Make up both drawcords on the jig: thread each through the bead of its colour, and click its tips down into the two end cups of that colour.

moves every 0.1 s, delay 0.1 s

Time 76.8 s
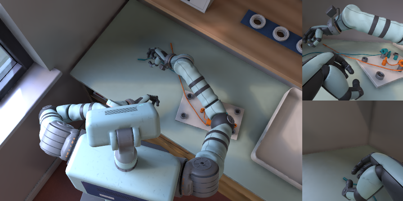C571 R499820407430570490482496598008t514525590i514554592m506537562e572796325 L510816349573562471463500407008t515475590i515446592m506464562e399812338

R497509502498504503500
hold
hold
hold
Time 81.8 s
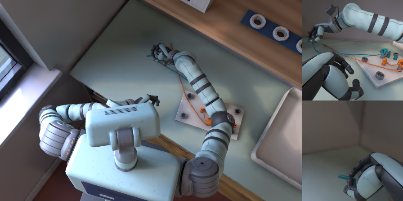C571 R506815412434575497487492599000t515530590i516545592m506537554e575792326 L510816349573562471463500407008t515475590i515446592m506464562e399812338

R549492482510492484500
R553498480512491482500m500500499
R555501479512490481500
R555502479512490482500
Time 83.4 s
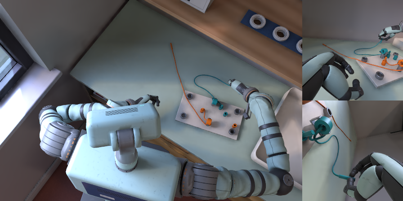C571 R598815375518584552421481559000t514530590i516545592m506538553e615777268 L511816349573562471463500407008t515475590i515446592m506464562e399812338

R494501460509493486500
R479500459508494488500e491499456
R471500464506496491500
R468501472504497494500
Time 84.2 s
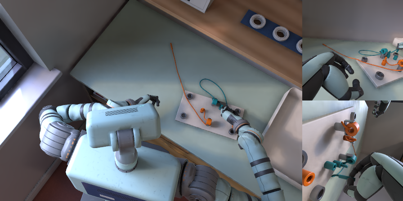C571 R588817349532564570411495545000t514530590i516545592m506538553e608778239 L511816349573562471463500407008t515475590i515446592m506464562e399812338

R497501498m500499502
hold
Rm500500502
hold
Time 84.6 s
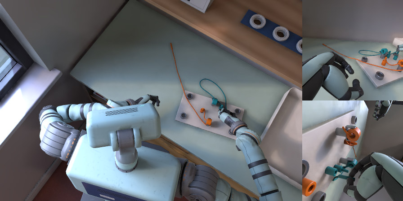C571 R586818348531564570411495545000t515530591i516545592m506537555e608779238 L511816349573562471463500407008t515475590i515446592m506464562e399812338

hold
hold
R498498500
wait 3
R499500499497500503500
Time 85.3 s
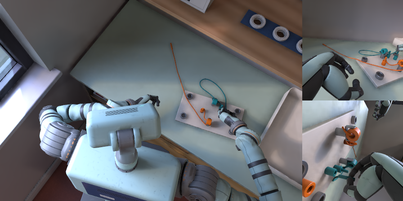C571 R586818348531564570411495545000t515530591i516545592m506537556e608779238 L511816349573562471463500407008t515475590i515446592m506464562e399812338

R498502499495500505500
R499503500496500504500
R499504500497500503500
R499506499
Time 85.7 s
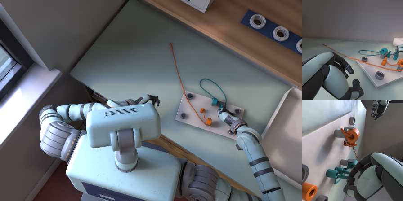C571 R586819348528569566411493545000t515530591i516545592m506537556e609777240 L511816349573562471463500407008t515475590i515446592m506464562e399812338

R499507499
R499506499
R499503499m500499501
R499501499t500501499i500499498m500499502
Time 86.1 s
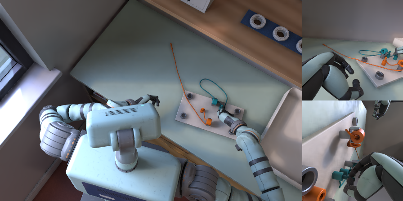C571 R585823348527571565411492545000t515530591i516545592m506537556e609778240 L511816349573562471463500407008t515475590i515446592m506464562e399812338

Rt500498500i499505499m500499504
Rt500495500i498509499m500500505
Ri498509500m500500505
Ri499505500m500500502
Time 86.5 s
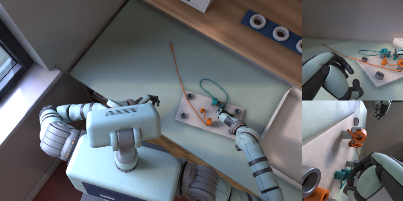C571 R585824348527571565411492545002t515528590i516549591m506536559e609779240 L511816349573562471463500407008t515475590i515446592m506464562e399812338

Rm500500501
hold
R499497499
R499493499
R499489498
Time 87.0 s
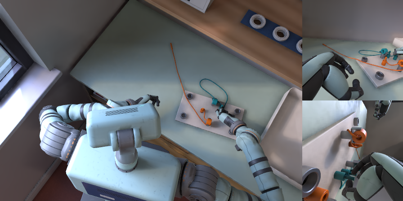C571 R585823348527571565411492545007t515525590i515554591m506536562e609778240 L511816349573562471463500407008t515475590i515446592m506464562e399812338

R505489497e502491497
R511492495
R513496495
R511498495
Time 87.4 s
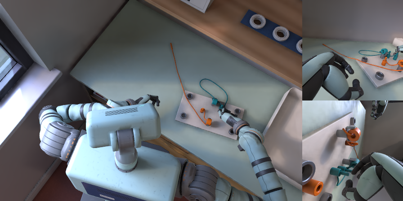C571 R588820347527571565411492545007t515525590i515554591m506536562e610774239 L511816349573562471463500407008t515475590i515446592m506464562e399811338

R506498497
hold
hold
R499501500
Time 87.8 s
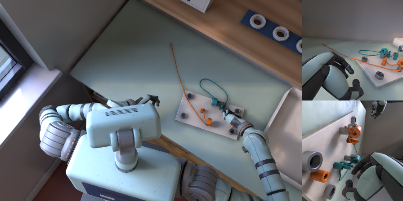C571 R591820346527571565411492545007t515525590i515554591m506536562e610772238 L511816349573562471463500407008t515475590i515446592m506464562e399812338

R499504500
R499505500
R499504500
R499505499
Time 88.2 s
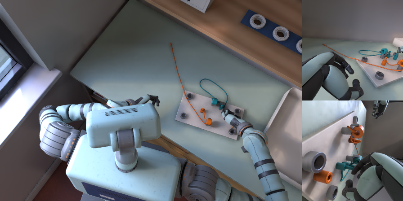C571 R591822346527571565411492545007t515525590i515554591m506536562e610774238 L511816349573562471463500407008t515475590i515446592m506464562e399812338

R500507499i500500501
R500509500
R501510500
R501510500i500501503
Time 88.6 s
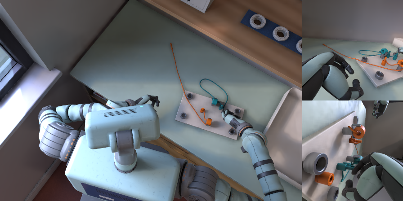C571 R591822346526570566411491545007t515525590i515553590m506536562e609775238 L510815348573562471463500407008t515475590i515446592m506464562e399811338

R501508500
R501499499i499502504
R502490499
R501489500
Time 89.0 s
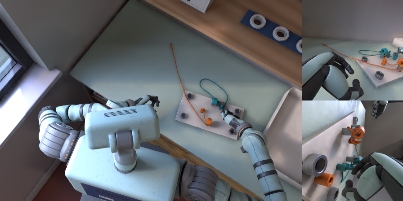C571 R591822346526571566411491545007t515525590i515554592m506536562e610774238 L510816348573562471463500407008t515475590i515446592m506464562e399812338

Ri500500499
Ri500499498
hold
R499498499
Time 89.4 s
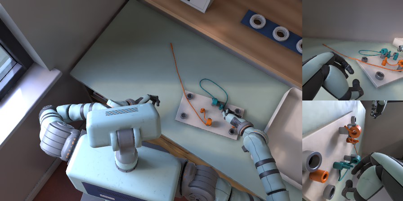C571 R591820346527571565411492545008t515525590i514554592m506536562e610772238 L511816349573562471463500407008t515475590i515446592m506464562e399812338

R499495499
R498490498
R495483501499502502500
R492477506498505505500
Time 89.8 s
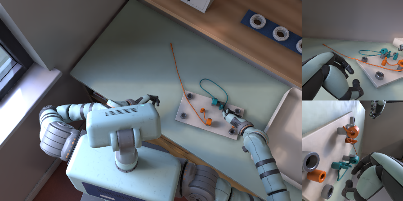C571 R591818345527571565411492545008t515525590i515554592m506536562e611770238 L511816349573562471463500407008t515475590i515446592m506464562e399812338

R489474518496509508500
R485475529494513512500e510506532
R483477536493515515500e507520542
R482479539493516516500e504525548
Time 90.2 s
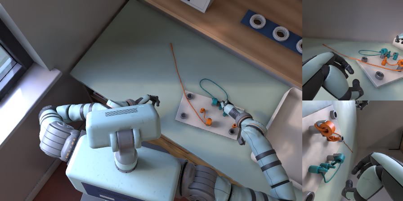C571 R586808353526578557419485557008t515525591i515554592m506536562e614768246 L511816349573562471463500407008t515475590i515446592m506464562e399812338

R480482541494518517500
R476485542495520518500
R471490542497521518500
R468495541498521517500
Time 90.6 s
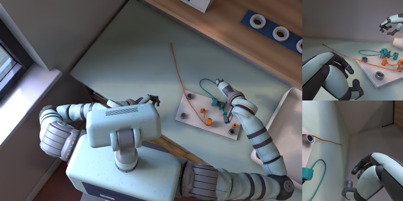C571 R578801371518589543443474578008t515525591i515554592m506536562e614779269 L511816349573562471463500407008t515475590i515446592m506464562e399812338

R467497541499521517500
R466498541500521517500e463534554
R466499540500521517500
R466500540499522518500
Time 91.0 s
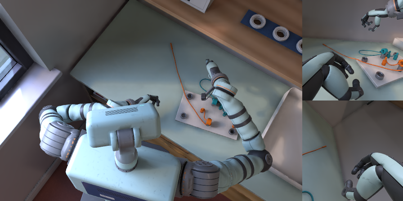C571 R564800389508593536478467592008t515525591i515554592m506536562e602794294 L511816349573562471463500407008t515475590i515446592m506464562e399812338

R466500540499522518500
R467500540499522517500
R467500540499522517500
R467501539499521517500
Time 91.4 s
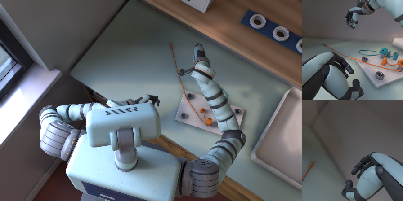C571 R549800407495594533518468593008t515525590i515554592m506536562e581800314 L510816349573562471463500407008t515475590i515446592m506464562e399812338

R468502538500521517500
R469504535500521517500e460486528
R473511526502519517500e477485519
R480519515504517517500e490493508
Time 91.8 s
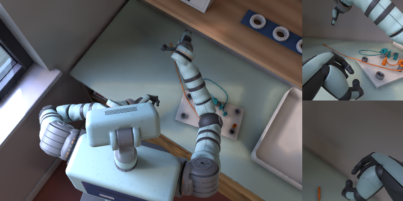C571 R534801425482592536553479582008t515525590i515554592m506536562e561797329 L510816349573562471463500407008t515475590i515446592m506464562e399812338

R486530503507516519500e498506496
R490537495509515519500e503514488
R492538491509514518500e503517485
R493536490509513517500e497519484
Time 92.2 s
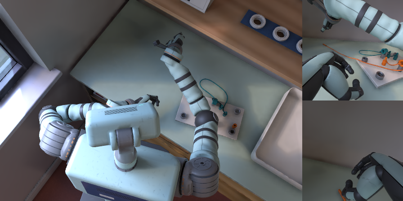C571 R526813428469581550576490564008t515525590i515554592m506536562e559798328 L510816349573562471463500407008t515475590i515446592m506464562e399812338

R494527492507509512500
R496516495504505508500
R498507497502503504500
hold
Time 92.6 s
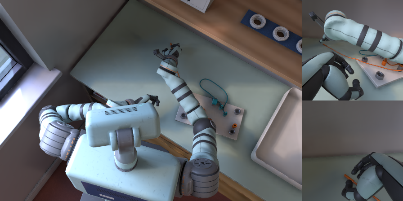C571 R523825426463569562585499552008t515525591i515554592m506536562e557805322 L510816349573562471463500407008t515475590i515446592m506464562e399812338

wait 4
R501498499
hold
R501498499
hold
hold
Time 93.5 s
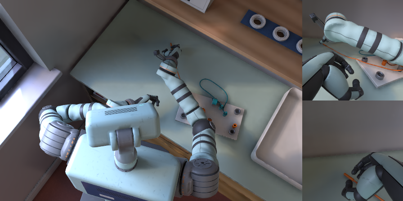C571 R523825426463568563586500551008t515525590i515554592m506536562e557805322 L510816349573562471463500407008t515475590i515446592m506464562e399812338

R503502502500502500500
R505507506500504500500
R507512510500506500500
R509516513500507500500
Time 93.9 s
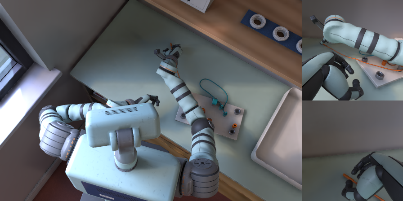C571 R525828428466568564588500547008t515525591i515554592m506536562e556805323 L510816349573562471463500407008t515475590i515446592m506464562e399812338

R508515510500506501500
R504512505500504501500
R502507502500502500500
R501503500
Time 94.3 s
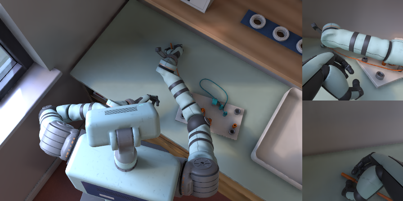C571 R528835433470568567591501540008t515525590i515554592m506536562e551803326 L510816349573562471463500407008t515475590i515446592m506464562e399812338

hold
R500500498
Rt500502500i500498500
Rt500504500i501495500
hold
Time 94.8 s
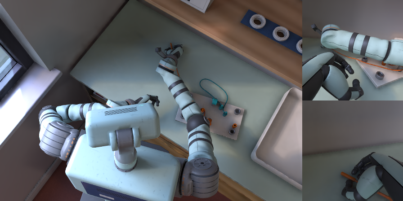C571 R528835433470568567592500540006t515525591i515553591m506536562e551802326 L510816349573562471463500407008t515475590i515446592m506464562e399812338

Ri500496500
Rt499502500i500496500
Ri500496500
Rt499503500i500496501
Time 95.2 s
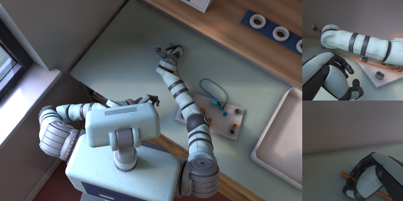C571 R528835433470568567592500540001t515529591i515548591m506536562e551802326 L510816349573562471463500407008t515475590i515446592m506464562e399812338

Rt499504500i500496500
Rt499500499i500500499
Rt500502498i501498498m500500499
Rt500504497i501495497m500500497
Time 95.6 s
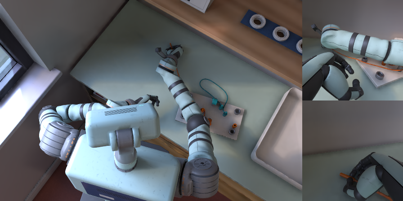C571 R528835433470568567592500540000t515530590i516546591m506536562e551802326 L510816349573562471463500407008t515475590i515446592m506464562e399812338

Rt500505498
Rt500505498i501495497m500500497
Rm500500497
Rt500506498i501494497
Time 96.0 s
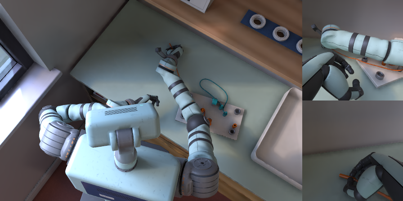C571 R528835433470568567592500540000t515530590i516545591m506537559e551802326 L510816349573562471463500407008t515475590i515446592m506464562e399812338

Rm500500497
hold
hold
R500497499m500500498
R501494498
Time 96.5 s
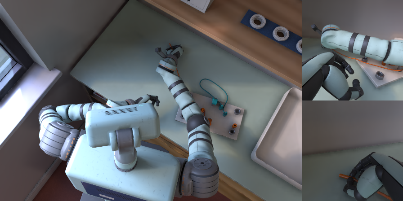C571 R528835433470568567592500540000t515530590i516545591m506537555e551802326 L510816349573562471463500407008t515475590i515446592m506464562e399812338

R501488497500499500500t501504498i501495497m500501498
R500481495499498499500t501502499i501497498e508498501
R498472495497493497500m500501500
R497465496495488496500m500500502
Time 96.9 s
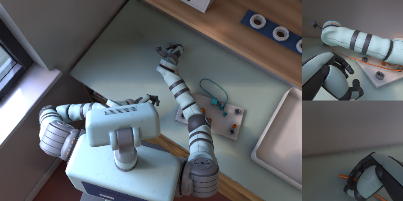C571 R528831432470569566591500542000t515530590i516545592m506537553e553802326 L510816349573562471463500407008t515475590i515446592m506464562e399812338

R496462497492483495500
R494463497491479493500
R494469492492477493500e520483508
R494477485494477495500t500503499i500496498e524488501
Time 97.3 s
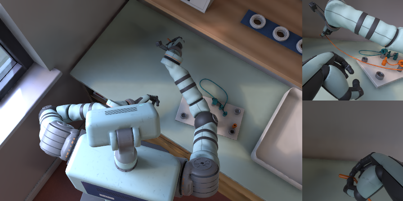C571 R525816430462578549578499563000t515530590i516545592m506537555e559798329 L510816349573562471463500407008t515475590i515446592m506464562e399812338

R495488474497476497500t501504499m500500499
R496496465500474498500t501505498i501495497
R496501459501473498500m500500498
R496503458501472499500i501494496
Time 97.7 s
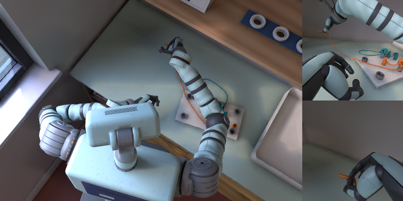C571 R523810419453583530550497587000t515530590i516545592m506537554e571796325 L510816349573562471463500407008t515475590i515446592m506464562e399812338

R496503459501473499500t501506497
R496503461501475499500
R497503459501474499500
R499503457501474499500
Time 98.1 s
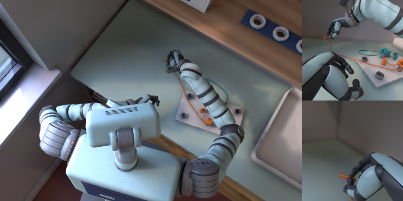C571 R521812401447584512512494599000t515530590i516545592m506537553e584798315 L510816349573562471463500407008t515475590i515446592m506464562e399812338

R505503455501475498500
R512503453501476497500
R519502452501479497500
R523502452502482496500
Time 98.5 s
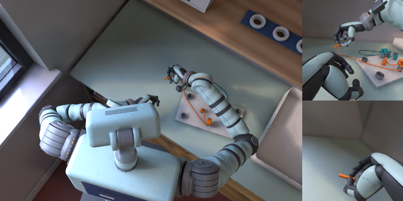C571 R523814381450586494474492596000t515530590i516545592m506537553e596794304 L510816349573562471463500407008t515475590i515446592m506464562e399812338

R526502449502482496500
R528502447502481496500
R528502447502480495500
R528502447502480495500e517480459
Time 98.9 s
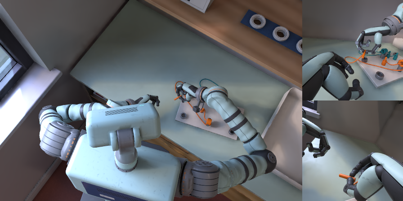C571 R535815359458590485448490585000t515530590i516545592m506537553e608787287 L510816349573562471463500407008t515475590i515446592m506464562e399812338

R528502447502481495500e514479457
R529502448503482494500e511476457
R531502454505484493500
R535501461509487493500
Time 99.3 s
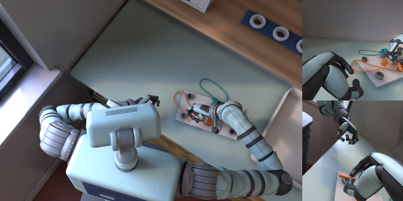C571 R548816336471594480425491566000t515530590i516545592m506537553e615777267 L511816349573562471463500407008t515475590i515446592m506464562e399812338

R542500469514490491500e498475450
R547500475518493489500e490485447
R547501481521495488500
R544500487521498487500
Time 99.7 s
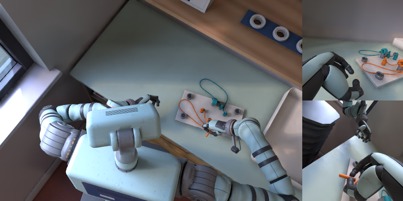C571 R566816323485599498415488551000t515530590i516545592m506537553e614767245 L511816349573562471463500407008t515475590i515446592m506464562e399812338

R536500496519502486500
R528500505518505485500
R522500512519508484500
R520500517520510484500
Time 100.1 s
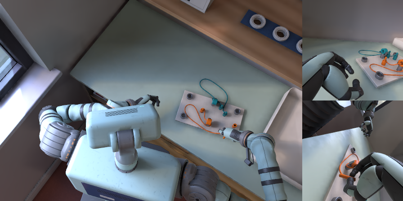C571 R583816322505596528413490548000t515530590i516545592m506537553e605774229 L511816349573562471463500407008t515475590i515446592m506464562e399811338

R518500518519511484500
R517500518518511484500e474538496
R514501515516509487500
R510503510512506490500
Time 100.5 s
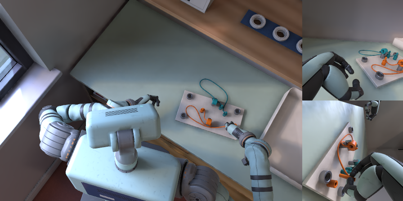C571 R592816331531580551419495558000t515530590i516545592m506537553e595788225 L511816349573562471463500407008t515475590i515446592m506464562e399811338

R506503505507504494500
R503502502503502497500t500504498i501495498
R501501501501501499500t500503499i501497499
Rm500500502
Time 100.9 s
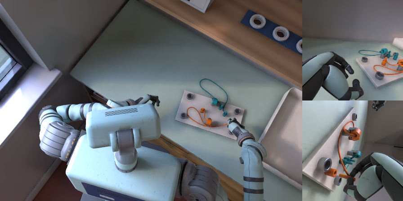C571 R595818335542570558422495562000t515530590i516545592m506537553e589796225 L511816349573562471463500407008t515475590i515446592m506464562e399811338

hold
Rm500500502
hold
hold
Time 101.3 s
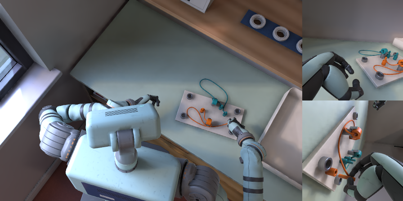C571 R596818335542570558422495562000t515530590i516545592m506537555e589796225 L511816349573562471463500407008t515475590i515446592m506464562e399811338

R498498499
hold
hold
R499499499
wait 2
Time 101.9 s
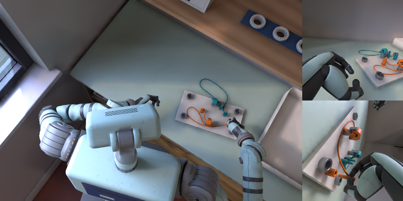C571 R595818335542570558422495562000t515530590i516545592m506537555e588796225 L511816349573562471463500407008t515475590i515446592m506464562e399811338

R499500500500500501500
R498502500500500502500
R498503499500500502500
R499505499
R499506499500500501500
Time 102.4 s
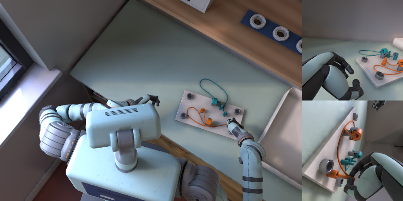C571 R595819335540571558422494562000t515530590i516545592m506537555e588797225 L511816349573562471463500407008t515475590i515446592m506464562e399811338

R499507500
R499506500
R499504499m500500501
Rt500501499i499499498m500499502
